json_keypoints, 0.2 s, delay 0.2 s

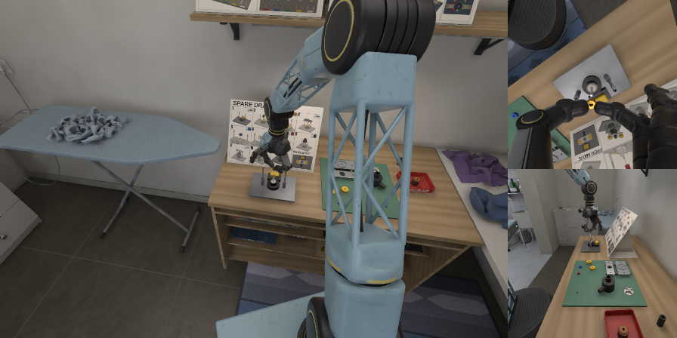R 687 -67 929, -1 0 -100, 86 52 -1, 7, tips 0 -18 158, 30 98 175, 0 13 160, -30 97 175. Camera 19 184 1639, 68 -17 -71, -24 -97 0
{"arm": {"points": [688.7, -67.4, 1049.4, 675.7, -74.4, 929.5, 698.9, -60.4, 929.2], "thumb": [0.0, -17.7, 158.4], "index": [30.3, 97.7, 175.2], "middle": [0.0, 12.7, 160.1], "ring": [-30.3, 97.1, 174.9]}}

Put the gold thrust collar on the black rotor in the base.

{"arm": {"points": [688.2, -67.8, 1026.8, 678.8, -72.8, 906.9, 695.9, -62.5, 906.8], "thumb": [0.0, -13.7, 156.3], "index": [30.3, 97.5, 175.3], "middle": [0.0, 7.0, 157.3]}}
